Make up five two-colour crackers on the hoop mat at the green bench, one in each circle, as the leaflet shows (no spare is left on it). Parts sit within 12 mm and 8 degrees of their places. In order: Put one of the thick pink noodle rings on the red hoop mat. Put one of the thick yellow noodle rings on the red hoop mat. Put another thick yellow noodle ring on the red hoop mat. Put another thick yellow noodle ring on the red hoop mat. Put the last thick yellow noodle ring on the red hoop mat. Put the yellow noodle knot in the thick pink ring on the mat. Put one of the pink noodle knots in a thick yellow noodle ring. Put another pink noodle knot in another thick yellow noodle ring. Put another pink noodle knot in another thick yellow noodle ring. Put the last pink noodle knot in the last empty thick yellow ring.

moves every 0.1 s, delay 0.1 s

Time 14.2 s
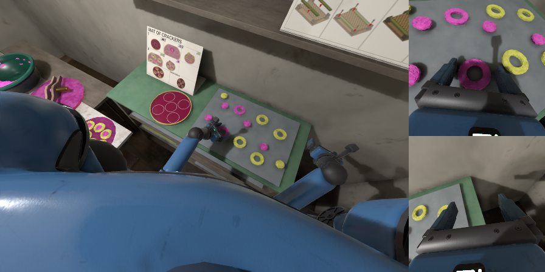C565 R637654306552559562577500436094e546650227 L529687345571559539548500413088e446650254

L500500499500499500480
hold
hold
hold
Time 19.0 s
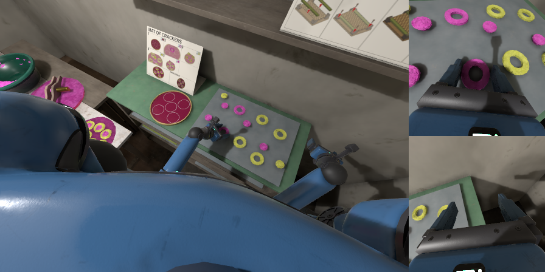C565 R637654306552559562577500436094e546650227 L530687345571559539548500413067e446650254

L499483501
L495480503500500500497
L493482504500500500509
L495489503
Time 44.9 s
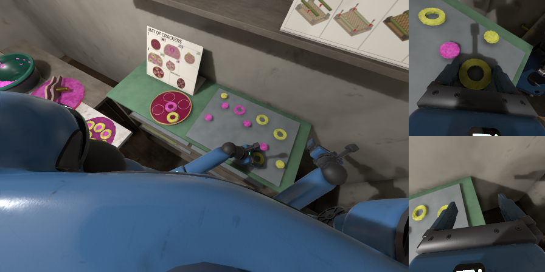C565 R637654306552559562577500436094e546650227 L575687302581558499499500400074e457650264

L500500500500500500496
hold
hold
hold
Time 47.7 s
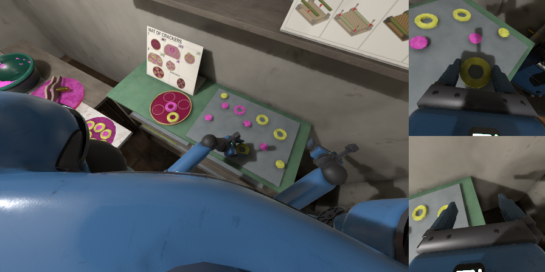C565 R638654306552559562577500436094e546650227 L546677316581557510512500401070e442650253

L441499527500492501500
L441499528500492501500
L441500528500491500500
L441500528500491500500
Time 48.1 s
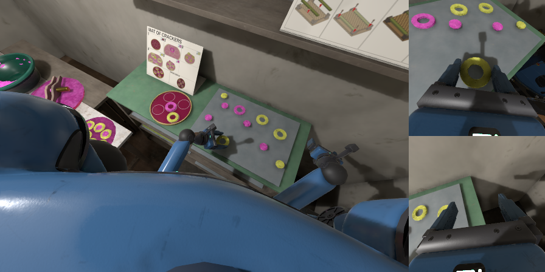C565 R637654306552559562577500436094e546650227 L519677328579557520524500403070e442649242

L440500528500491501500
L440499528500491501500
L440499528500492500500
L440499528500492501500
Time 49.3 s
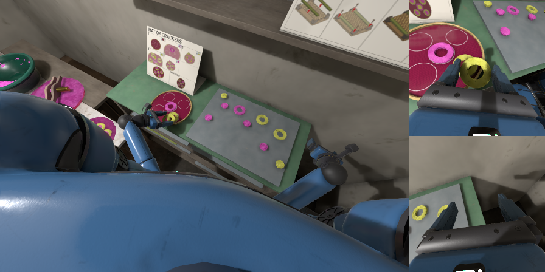C565 R637654306552559562577500436094e546650227 L440676364567557548558500419071e444650269

L448506524499492501500
L459507519499494501500
L471507513500496501500
L485504507
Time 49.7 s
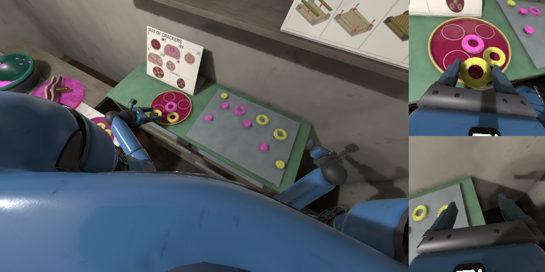C565 R638654306552559562577500436094e547650227 L422679372562558553565500424071e435648278

hold
L500499500500499500500
hold
hold
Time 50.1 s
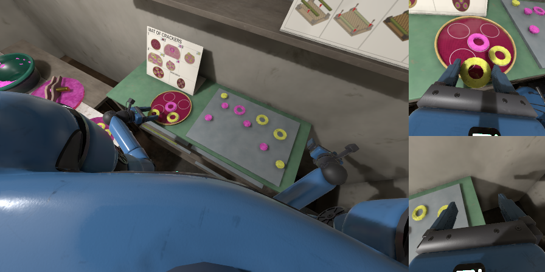C565 R637654306552559562577500436094e546650227 L421679373562558554566500425070e435648279

L501502510
L503503521
L504503529
L504505531
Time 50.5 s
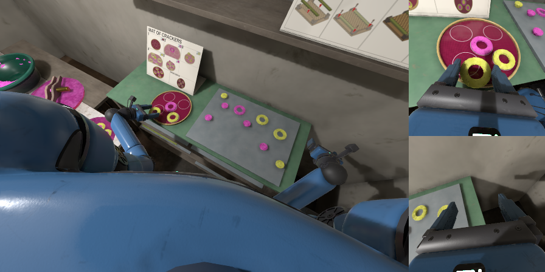C565 R638654306552559562577500436094e546650228 L422681381562558554566500425070e432646284

L504507524
L502510514
L501511506
L500511502
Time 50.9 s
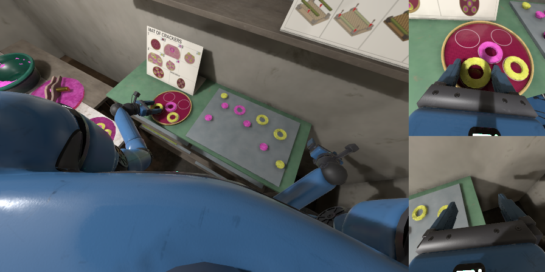C565 R637654306552559562577500436094e546650227 L423685388562558554566500425070e430644290

L500508500
L500505500500500501509
hold
hold
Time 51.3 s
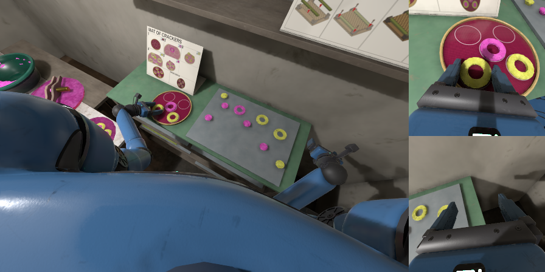C565 R637654306552559562577500436094e546650227 L423688388561558554566500425071e430644290

hold
hold
hold
hold
L500500500
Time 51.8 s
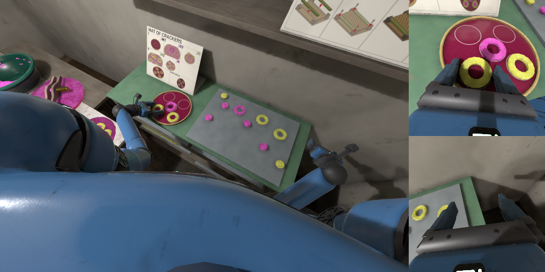C565 R637654306552559562577500436094e546650227 L423688388561558554566500425079e430644290

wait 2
L500488500
L504476499
L521472494500502499500
L539474489500503499500
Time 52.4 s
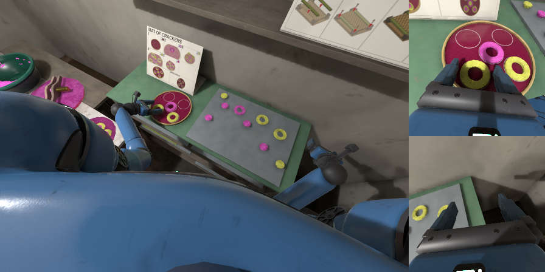C565 R638654306552559562577500436094e547650227 L425681388561558554566500425079e433645288

L554483486500504500500
L563493484501504500500
L566498484501504499500
L566499483500505498500
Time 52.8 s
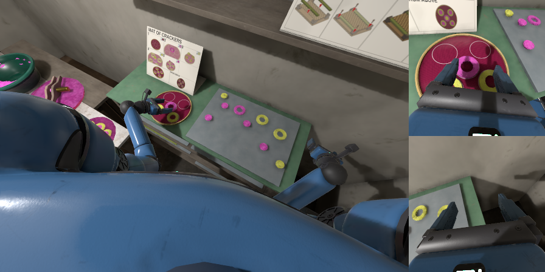C565 R637655306552559562576500436094e546650227 L450675381564558550562501421079e443649277

L566500483500505499500
L566500483501504499500
L566500483501504499500
L565500483500505499500
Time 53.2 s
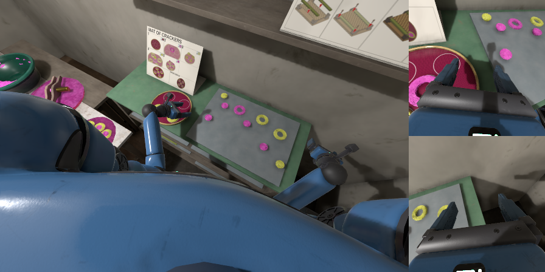C565 R638654306552559562576500436094e546650227 L479675374568557547556500417079e449650267

L566500483500505499500
L566500483500504499500
L566500483500504499500
L566500483501504499500
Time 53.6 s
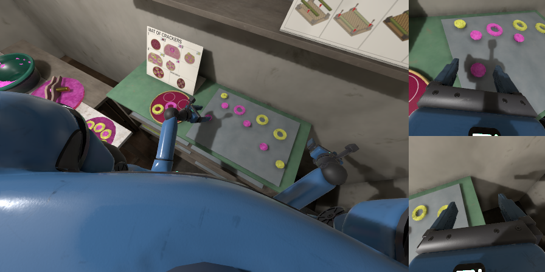C565 R637654306552559562577500436094e546650227 L508675366571557542551500414079e450651264

L566499483501504499500
L565500483500505499500
L566500484500505499500
L566500484500504499500
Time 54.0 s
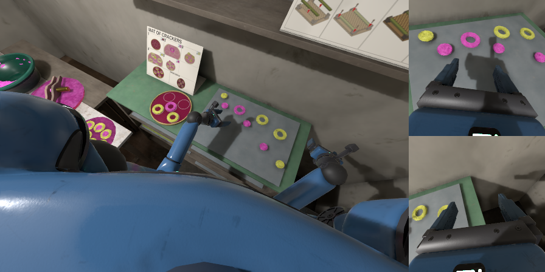C565 R637654306552559562576500436094e546650228 L537675359574556538545500411079e455650269

L566500483500504500500
L566500483500505500500
L566499483500505499500
L566499484501504499500
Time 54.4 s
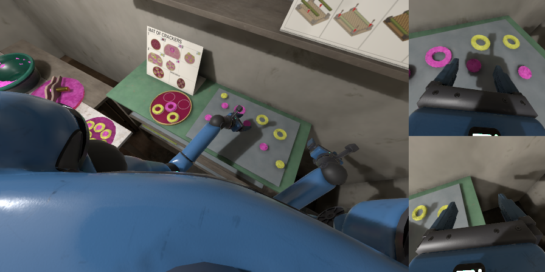C565 R637654306552559562576500436094e546650227 L566675351576555533539500408079e467648276

L566500484501504499500
L566502483500505500500
L563504484500504500500
L557505486500504500500
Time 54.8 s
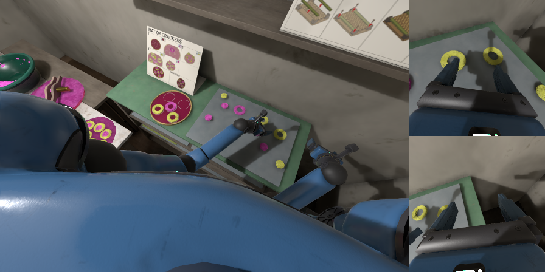C565 R637654306552559562576500436094e546650227 L595675344579555528534500406079e485640283

L545505488500503500500
L531505492500502500500
L515503496
L504500499
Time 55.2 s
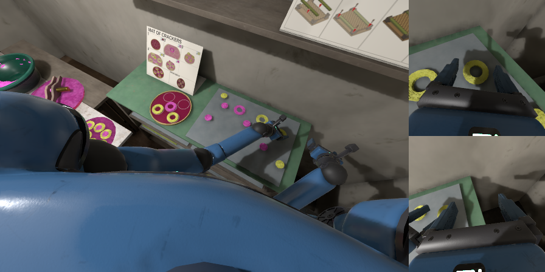C565 R637655306552559562577500436094e546650227 L612678339580555525530500405079e496633286

hold
hold
L504504502
L508509503
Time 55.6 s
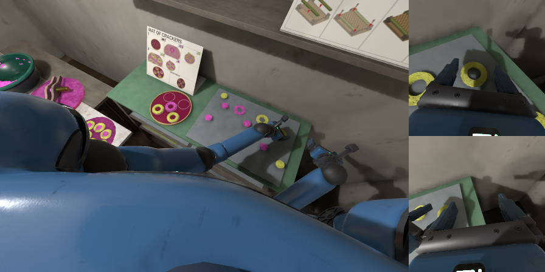C565 R638654306552559562577500436094e546650227 L613678339580555525530500405079e498632287

L507514502
L504516501500500500497
L502514501
L500510500
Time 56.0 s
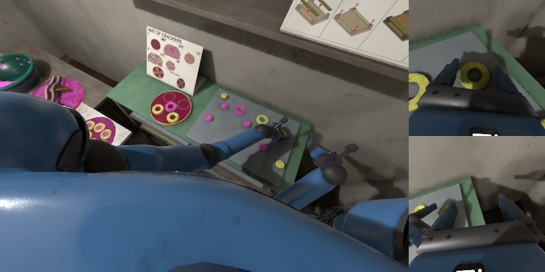C565 R637655306552559562577500436094e546650227 L616684340580554525530500405079e502628289

L499506500
hold
hold
L500500500500500500497
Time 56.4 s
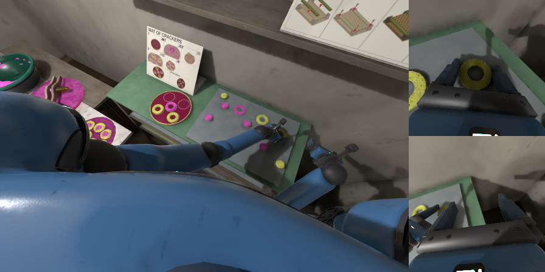C565 R637654306552559562577500436094e546650227 L616686340580554525530500405076e502628289

hold
L500500499500500500497
hold
hold
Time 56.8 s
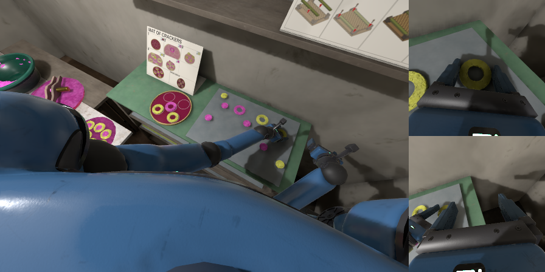C565 R637654306552559562577500436094e546650227 L616686340580554525530500405072e502628289

L500500500
L500500500500500500497
hold
hold
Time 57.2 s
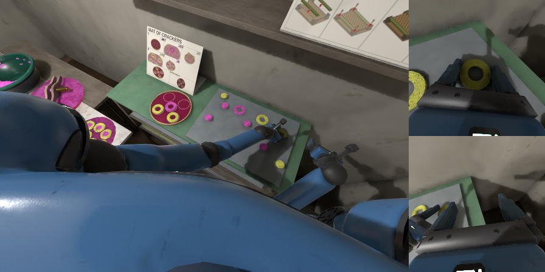C565 R637654306552559562577500436094e546650227 L616686340580554525530500405069e502628289

L500500500
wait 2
L500492500
L499484501
L495480502
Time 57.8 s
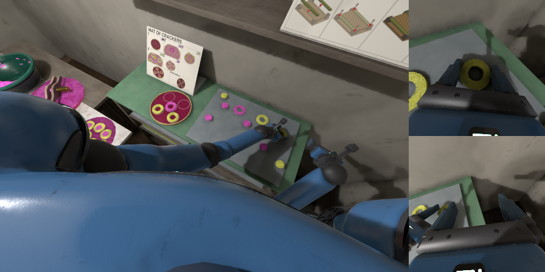C565 R637655306552559562577500436094e546650227 L615683340580554525530500405069e501629288

L492482503
L494488502
hold
hold
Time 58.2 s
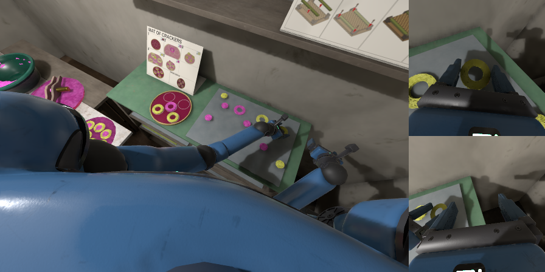C565 R638654306552559562577500436094e547650227 L613678341580554525530500405069e498632287

hold
hold
L498499501
L489499503
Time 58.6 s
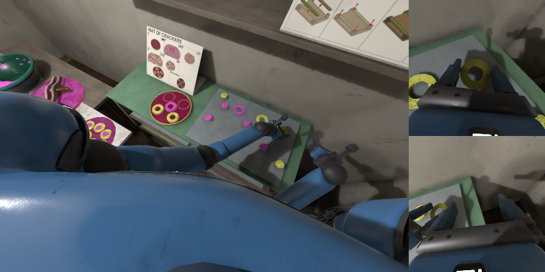C565 R637655306552559562577500436094e546650227 L613678341580554525530500405069e497632287

L477500506500498500500
L463500510500497500500
L451499514500496500500
L442499517500495500500
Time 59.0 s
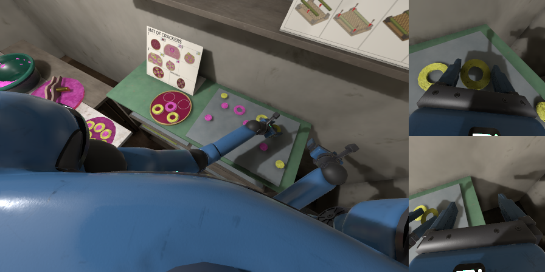C565 R637655306552559562577500436094e546650227 L597678345579555528534500406069e485640284

L438499518500495500500
L436499518500495500500
L436499518500495500500
L436499519500495500500
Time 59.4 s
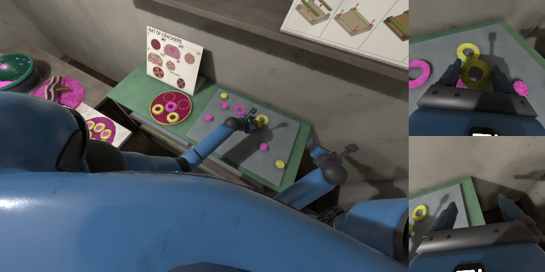C565 R638654306552559562577500436094e546650227 L570677353576555534541500409069e467647278

L436499519501495500500
L436499519501494500500
L437499519500494500500
L436499519500495500500
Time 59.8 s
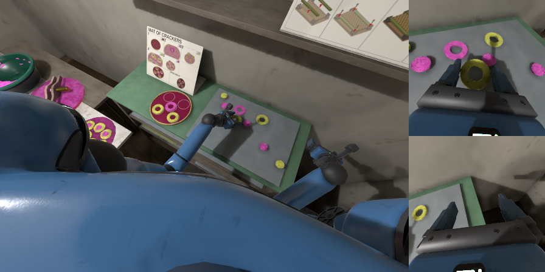C565 R638654306552559562577500436094e546650227 L541677362573554541548500412069e456650270

L436499519500495500500
L436499519500494500500
L436499519500494500500
L436500518500495500500
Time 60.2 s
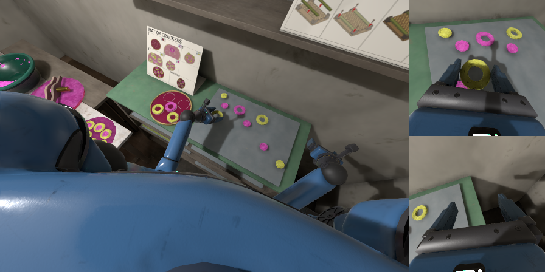C565 R637654306552559562577500436094e546650227 L513676370570554546555500417069e451651265

L436500519500495500500
L435500519500494501500
L436501519500494501500
L439505518500495500500
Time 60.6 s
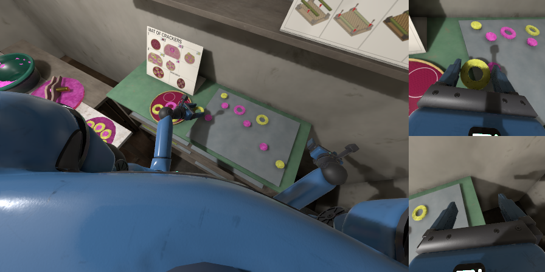C565 R637654306552559562577500436094e546650227 L485676377566554552561500421069e449650267

L444507517500496500500
L456507514500496500500
L470507510500497501500
L484505505
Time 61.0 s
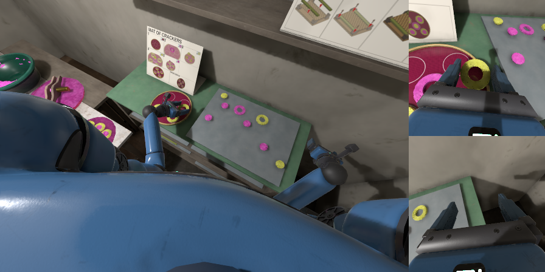C565 R638654306552559562577500436094e547650227 L465679383564554555565500424069e447650273

hold
hold
hold
hold
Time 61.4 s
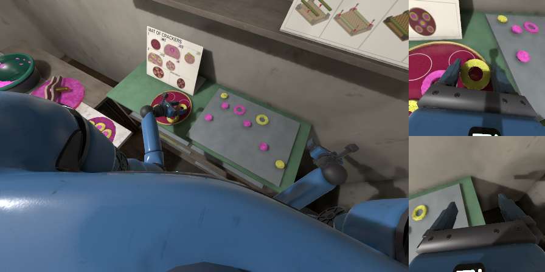C565 R637654306552559562577500436094e546650227 L464680384563554555566501425069e446650274

L501501510
L503502521
L504503529
L504505531
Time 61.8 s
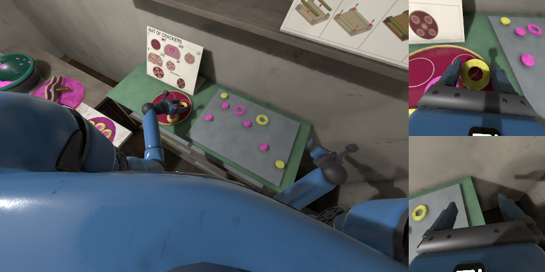C565 R637654306552559562577500436094e546650228 L465681392563554555566500425069e445648281

L503507525
L501510515
L500511506
L500511501
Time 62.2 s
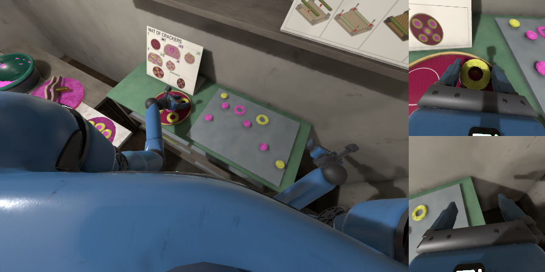C565 R637654306552559562577500436094e546650227 L466685399563554555566500425069e444646289

L500509499
L500505500500500500511
L500502500
hold
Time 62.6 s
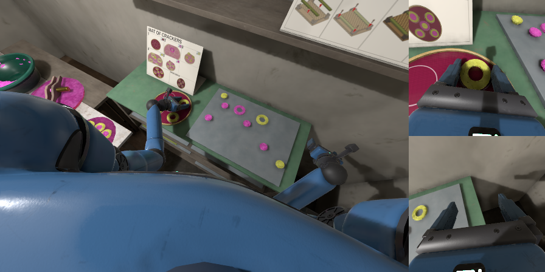C565 R637654306552559562577500436094e546650227 L466687399563554555566500424069e444646289

hold
hold
hold
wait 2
L500489500
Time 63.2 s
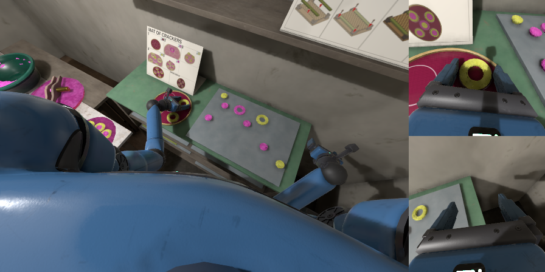C565 R637654306552559562577500436094e546650227 L466688399563554555566500425080e444646289

L503478499
L518472495500501500500
L535473491500502500500
L550481487500503500500
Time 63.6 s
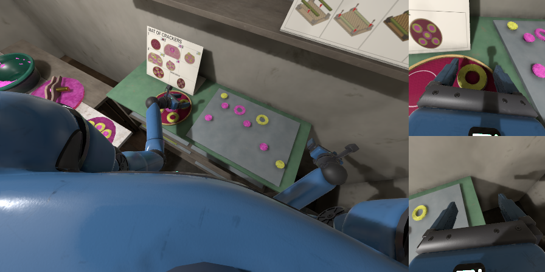C565 R638654306552559562577500436094e547650227 L472678398564555555565500424080e446647286

L559492483500504500500
L562497483500504499500
L563499483500504499500
L563499483500504500500
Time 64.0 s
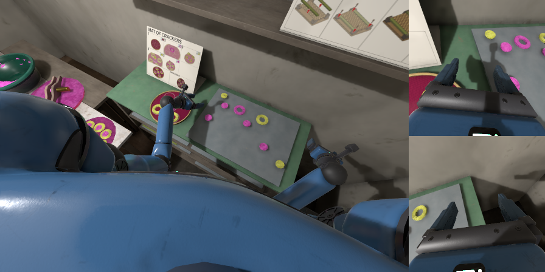C565 R637655306552559562577500436094e546650227 L497675391566555551561500421080e452648281

L562500482500504500500
L562500482500504499500
L563500483500504499500
L563499483500504500500
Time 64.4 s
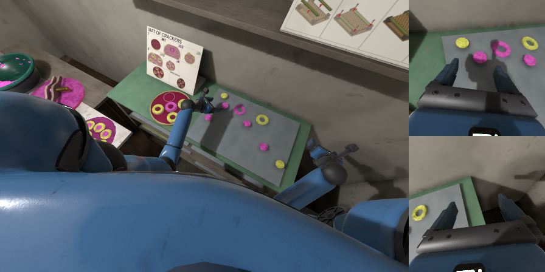C565 R637654306552559562577500436094e546650227 L525675383569555547556500417080e458648281

L563499483500504500500
L562500483500504500500
L562499483500504500500
L562500482500504500500
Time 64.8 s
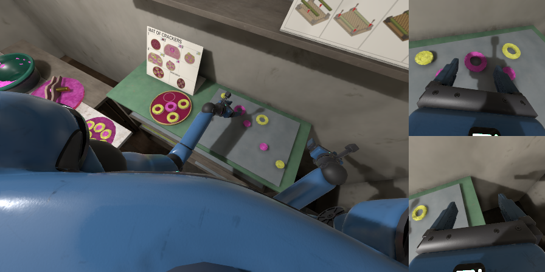C565 R637654306552559562576500436094e546650227 L553675375572555543551500414080e467645285

L562502483500504500500
L559504484500504500500
L553505485500503500500
L541505489500502500500
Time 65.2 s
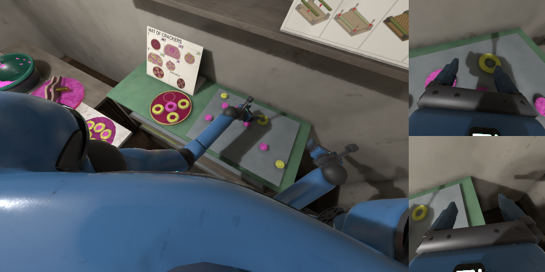C565 R637654306552559562576500436094e546650227 L580676368574555539546500411080e481640290

L529505493500502500500
L514503496
hold
hold
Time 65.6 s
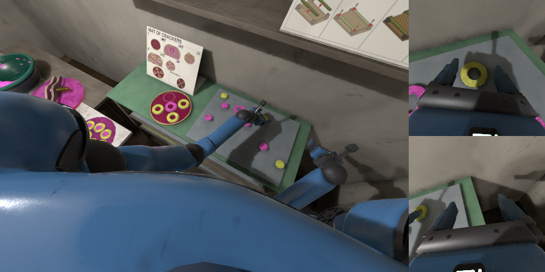C565 R637655306552559562577500436094e546650227 L591678364575555537544500410080e486637291

hold
hold
hold
L504504503
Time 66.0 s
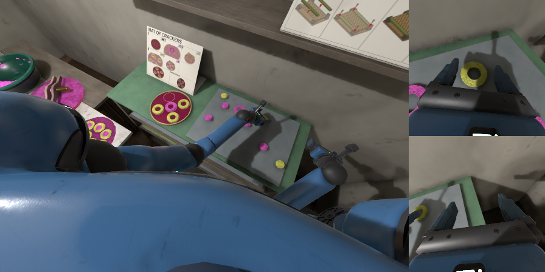C565 R637655306552559562577500436094e546650227 L591678365575555537544500410080e486637291

L508508504
L507512503
L503516502500500500496
L501515501
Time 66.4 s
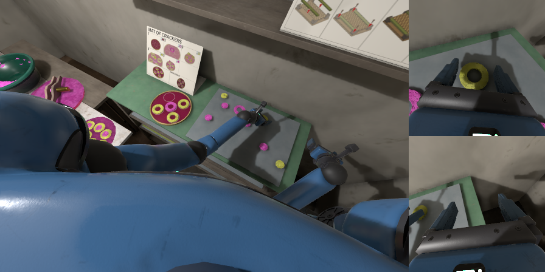C565 R637655306552559562577500436094e546650227 L593683366575555537544500410080e489634294

L500511500
L500505500
hold
hold
